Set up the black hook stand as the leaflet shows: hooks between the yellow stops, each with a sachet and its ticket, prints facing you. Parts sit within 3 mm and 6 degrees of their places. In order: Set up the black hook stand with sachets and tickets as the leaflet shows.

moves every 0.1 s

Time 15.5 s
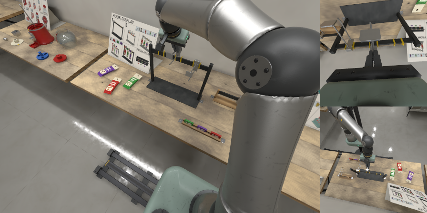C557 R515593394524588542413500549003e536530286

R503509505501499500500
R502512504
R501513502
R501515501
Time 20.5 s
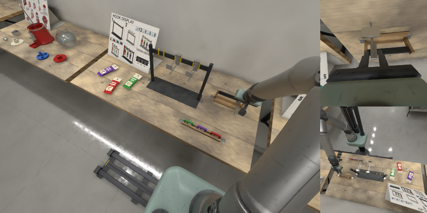C557 R608653363525586545413500549026e568533284

R502511503
R501504501
hold
R500500500500500499474
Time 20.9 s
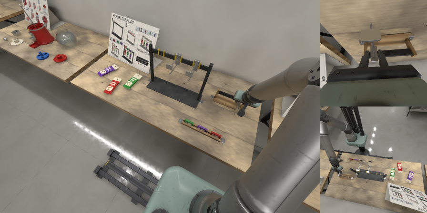C557 R609655364525586545413500549026e568534286

hold
hold
hold
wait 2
R500488500
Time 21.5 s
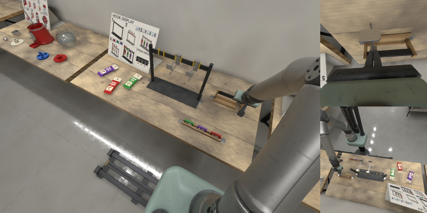C557 R609655364525586545413500549003e567534287

R500477500
R499469501500501500500e503488478
R499466504500502500500e500488478
R498460507500506501500
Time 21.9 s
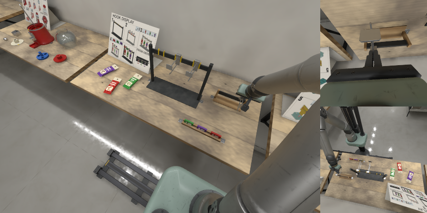C557 R608642364526586544413501550003e568530278

R495455511500510501500
R493453512499512500500
R493453513499513500500
R494454513500513501500
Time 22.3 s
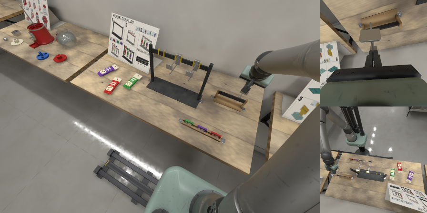C557 R606624369532586539422500562003e560525273

R495454513500513501500
R494453513499513501500
R493454513499513500500
R494456513499512500500
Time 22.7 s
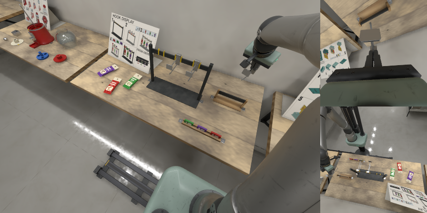C557 R603601375538587530438500579003e555525274

R494459512500510500500
R495469510500506500500
R497479506500503500500
R499490503
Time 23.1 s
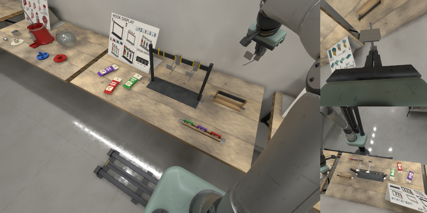C557 R601586379541587526447500585003e554526277

R499497501
hold
hold
B500500501
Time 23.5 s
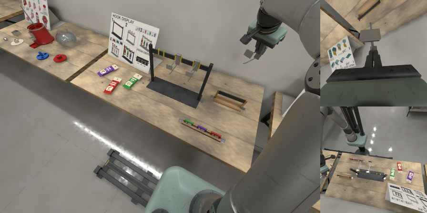C557 R600586380541587526447500585003e554526277

B500503508
B500508520
B500514535
B501520548
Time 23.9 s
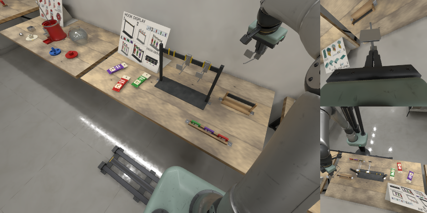C557 R600586380541587526447500585003e556526276

B502524557
B502527564
B504528569
R500500500 B506528571
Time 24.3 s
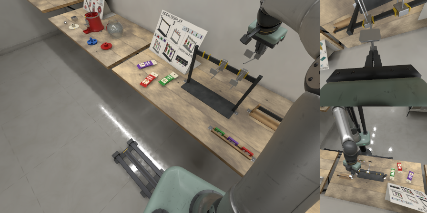C557 R600585380541587526447500585003e554526277

B507527568
B508525563
B508521555
B507516544
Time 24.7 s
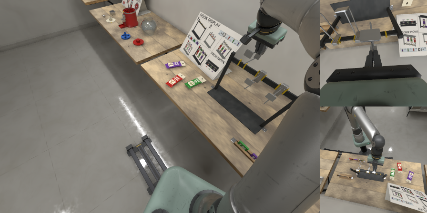C557 R601586380541587526447500585003e556526276

B505511531
B503506517
hold
hold
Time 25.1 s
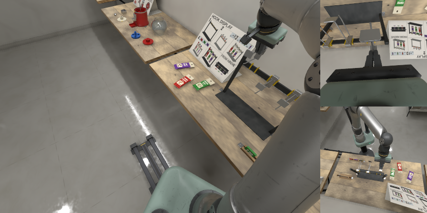C557 R601586379541587526447500585003e554526277

R503508496 B500500500
R505515493500501500500
R506517496
R506515500
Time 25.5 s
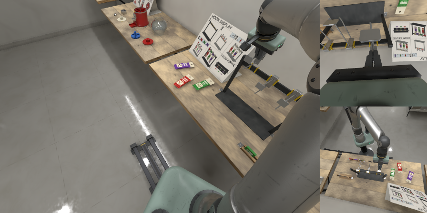C557 R603592378541587525448500585003e555526277

R504509501
hold
hold
hold
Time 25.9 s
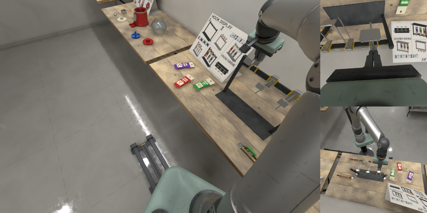C557 R603593378541587525448500585003e555526277

R502505501
R504510503
R504513503
R502514501
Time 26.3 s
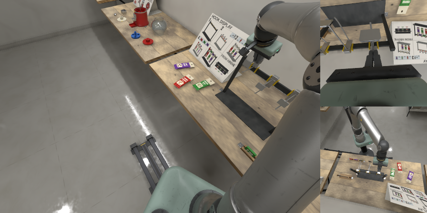C557 R605598379541587525448500585003e556527279

R501514500
R500514501
R500514501
R500514500
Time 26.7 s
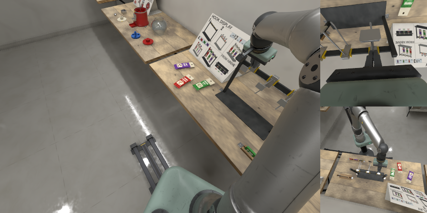C557 R605604379541587525448500585003e556528281

R500513500
R500512500
R500507500
hold
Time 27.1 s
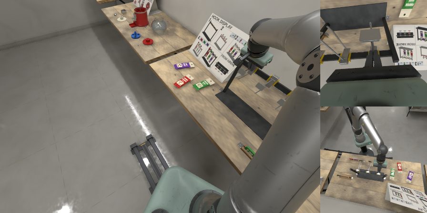C557 R605608379541587525448500585003e556529282

hold
R500500500500501500523
hold
hold
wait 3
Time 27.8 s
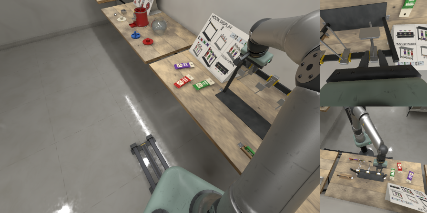C557 R605608379542587525449500586026e556529282

R497489498
R493479498
R487481504
R482492511
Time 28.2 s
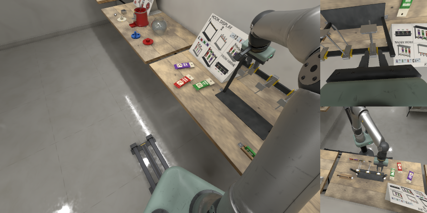C557 R602602379542587525448500586026e555528280

R476506519499500501500
R472518525498500502517
R472529527498501503500
R473535526499501503533
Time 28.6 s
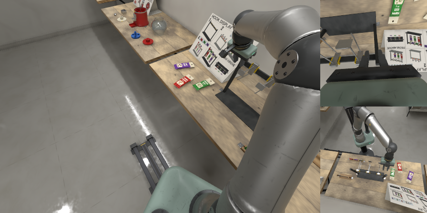C557 R592607388540589523449500586026e553533290

R475539524499501503500
R476542524498501503538
R478543522498501503500
R480544520499501503506
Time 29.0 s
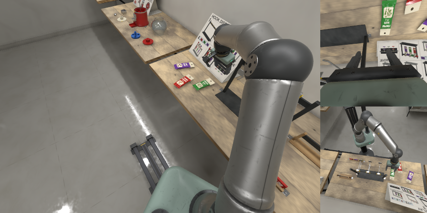C557 R579627400535591519451501587076e550544303

R482545519499501503500
R483546518499501503500
R486547517499500503500
R488544515499500503500
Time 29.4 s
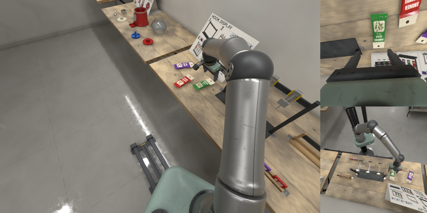C557 R572648408532593517452500588082e549558315

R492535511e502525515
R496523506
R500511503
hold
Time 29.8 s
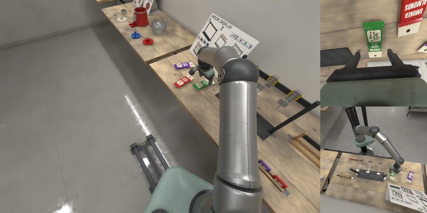C557 R570659411530594516452500588082e549566320

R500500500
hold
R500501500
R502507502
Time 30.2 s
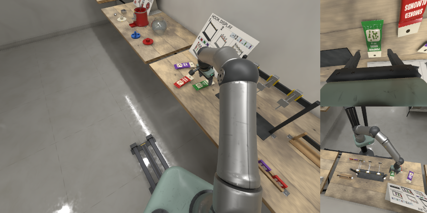C557 R570660411530594517452500588082e549566320

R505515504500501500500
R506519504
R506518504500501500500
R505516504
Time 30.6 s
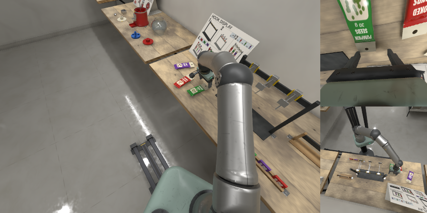C557 R572668413530594516453500589082e550572323

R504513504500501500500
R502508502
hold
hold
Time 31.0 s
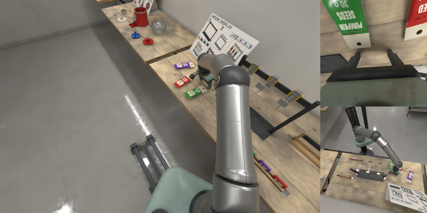C557 R573671414530594515454500589082e550575324

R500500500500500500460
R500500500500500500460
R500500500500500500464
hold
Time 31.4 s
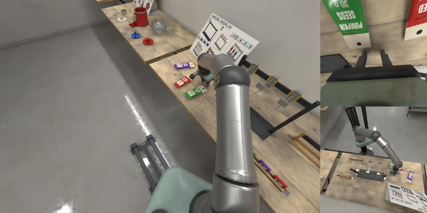C557 R573671414531594516454500589040e550575324

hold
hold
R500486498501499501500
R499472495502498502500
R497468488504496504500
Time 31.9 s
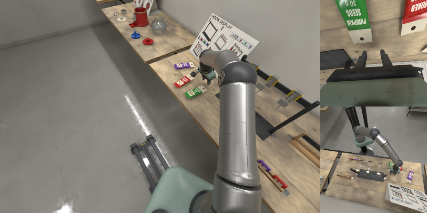C557 R573663413528594519452497588040e551570322

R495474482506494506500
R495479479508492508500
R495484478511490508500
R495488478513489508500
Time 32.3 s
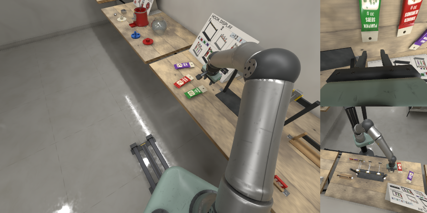C557 R570654403514592536442479579040e557551309

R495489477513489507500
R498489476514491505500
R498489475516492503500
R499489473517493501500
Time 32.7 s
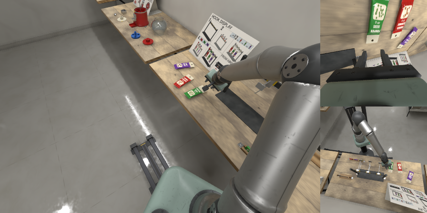C557 R569649392502582557434458562040e565540295

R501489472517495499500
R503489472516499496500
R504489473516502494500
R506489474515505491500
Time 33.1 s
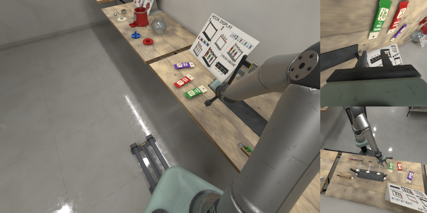C557 R571644379507565576430449550040e558531286

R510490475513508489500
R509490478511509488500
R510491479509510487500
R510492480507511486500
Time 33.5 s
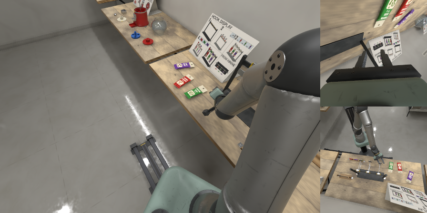C557 R575640369529548583428454552040e546529285

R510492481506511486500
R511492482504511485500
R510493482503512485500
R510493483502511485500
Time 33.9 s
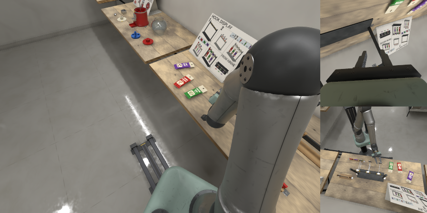C557 R580636360552534578429467562040e538530287

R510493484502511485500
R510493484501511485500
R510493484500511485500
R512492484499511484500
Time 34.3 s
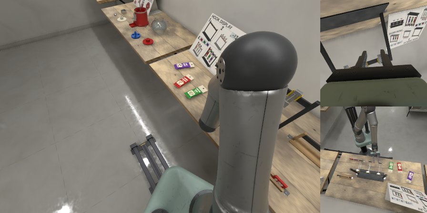C557 R585632353571519568434483573040e531534291

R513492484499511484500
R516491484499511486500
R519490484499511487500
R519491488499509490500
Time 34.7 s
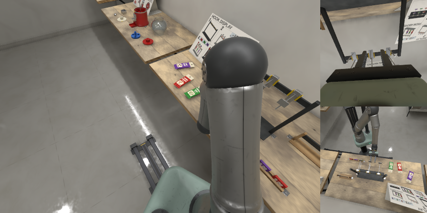C557 R591629346582505557443497582040e526538296

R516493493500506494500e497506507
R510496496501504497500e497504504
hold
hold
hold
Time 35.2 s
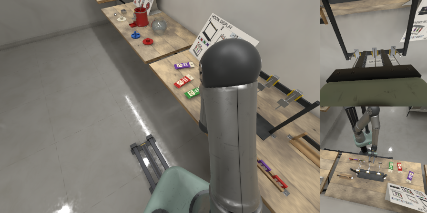C557 R596627344586500551449500586040e526540298

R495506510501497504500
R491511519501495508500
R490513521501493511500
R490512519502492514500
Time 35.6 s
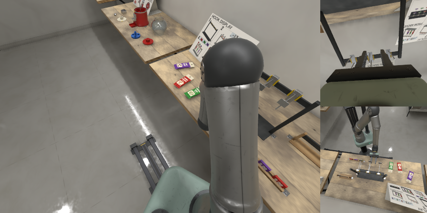C557 R593631351582508557443492582040e527540297

R491510516502492516500
R490509515501492516503
R490509514500492516500
R490509514499491516504
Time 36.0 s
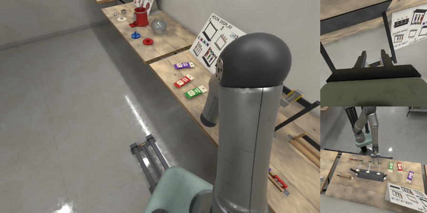C557 R588635358570525567438476575043e532535293

R490509514498490516500
R489508515498490515505
R488508515497491515500
R487508515495491515505
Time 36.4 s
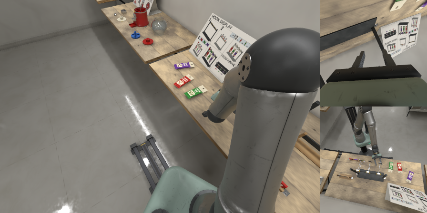C557 R583639365552542574435463566052e539531288

R487509515494491515500
R486509515493492515506
R485510516491492514500
R484509517490493513508
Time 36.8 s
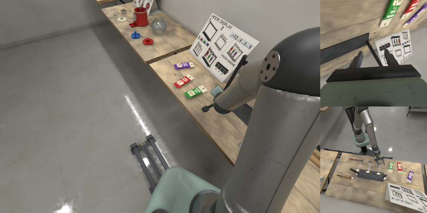C557 R577643372531560574436456563063e546529285

R483510517488496512500
R482510517486498510507
R482510518485501508500
R482511517484503507503
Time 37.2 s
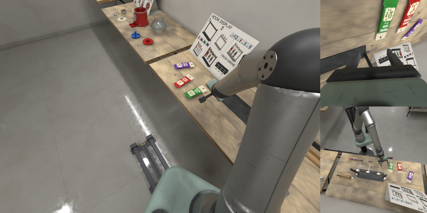C557 R569648379518578560441460570078e544532289

R480510517484505504500
R482509516484506501500
R482508516484506499500
R485508515484507497500
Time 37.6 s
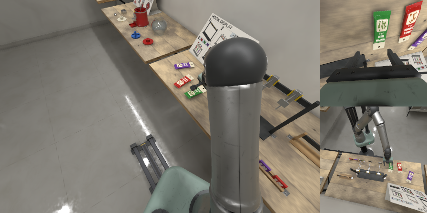C557 R561652387520591537448477582081e525541299

R483510515485506495500
R483512516487504494500
R489513514492502495500
R493514510495500497500
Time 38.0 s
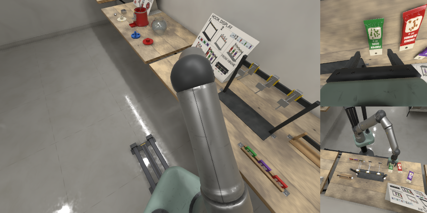C557 R555656393528594519453496588081e513556308

R497509505
hold
R500500500
hold
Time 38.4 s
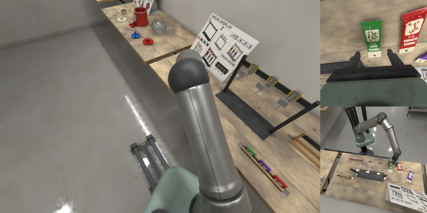C557 R554659395530594516453500588081e513559310

hold
hold
R502507501
R505515503
R506519504
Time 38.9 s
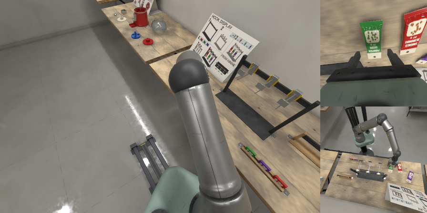C557 R555663395530594516453500588081e513561312

R506519503500500499500
R505517503
R504514502
R502507501
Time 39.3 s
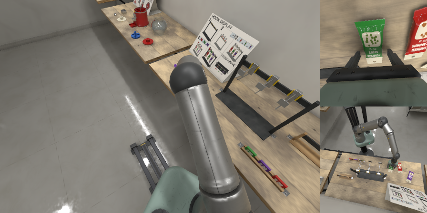C557 R557670397530594516453500588081e514566315

hold
hold
R500500500500500500460
R500500500500500500460
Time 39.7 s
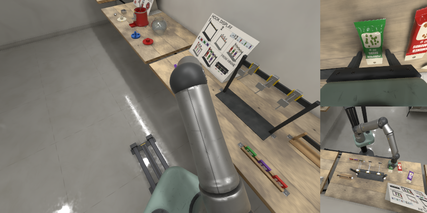C557 R557671397530594516453500588055e514566316

R500500500500500500470
hold
hold
hold
hold
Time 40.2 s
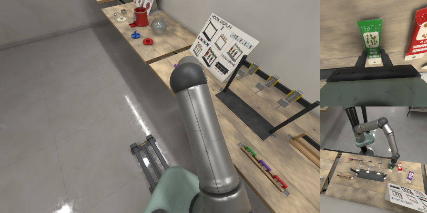C557 R557671397530594516453500588042e514566316

R501487499501501501500
R502474497503501501500
R506469491507500501500
R508471486511498502500
